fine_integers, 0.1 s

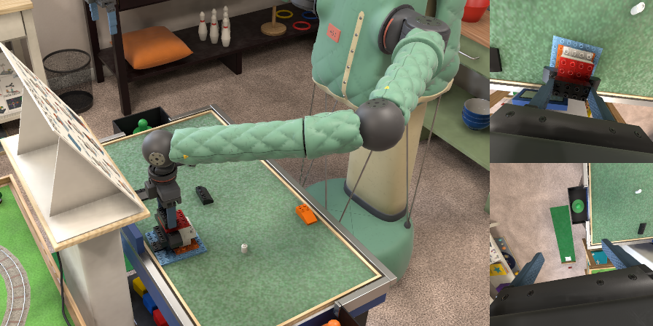R 774 -411 370, 0 0 -100, 0 100 0, 110. L 938 197 121, 0 0 -100, 19 98 0, 62. Base. Camera 1488 1255 1198, -48 -63 -61, -80 60 1
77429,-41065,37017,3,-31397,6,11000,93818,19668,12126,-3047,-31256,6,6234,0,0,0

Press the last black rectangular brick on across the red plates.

77414,-41101,36987,3,-31404,1,11000,93795,19701,11932,-3029,-31261,6,5235,-10,3,3
